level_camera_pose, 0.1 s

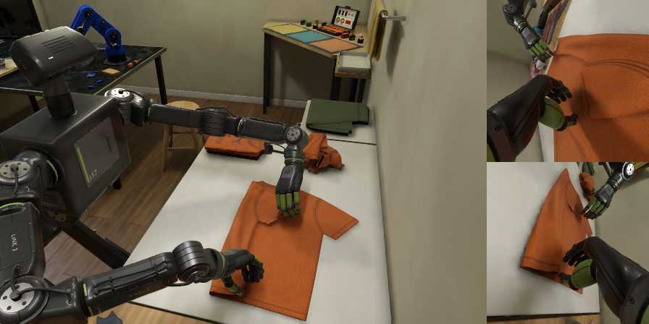R -12 738 556, 36 93 -11, 44 -6 90, 23, tips 15 28 125, 21 67 125, 4 66 125, -12 67 122, -28 69 109. L 136 737 826, 27 93 -25, 57 6 82, 36, tips 15 -21 124, 21 -72 125, 4 -73 125, -12 -73 121, -28 -75 109. Base. Camera 776, -1 56 83, 100 2 0
R497685389536593489544494590023t500500500i500500500m500500500r500500500l500500500 L534684456527593475557506582036t500500500i500500500m500500500r500500500l500500500 B500500500

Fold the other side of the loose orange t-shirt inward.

R497683389536593489544494590023 L535682456527593475556506582036i500499500m500500501l500499500
